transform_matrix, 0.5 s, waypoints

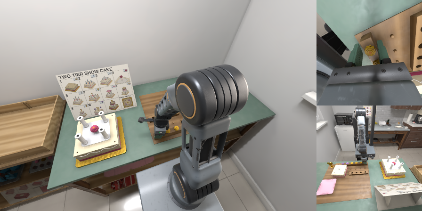R 339 34 60, 3 13 -99, 96 -27 -1, 40. Base. Camera 14 141 683, 63 -21 -75, -32 -95 0
matrix: 0.267 0.963 0.031 0.339 0.954 -0.269 0.133 0.034 0.137 -0.006 -0.991 0.060; gripper: 0.040
base: 0.000 0.000 0.000

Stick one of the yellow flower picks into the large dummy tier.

gripper: 0.021
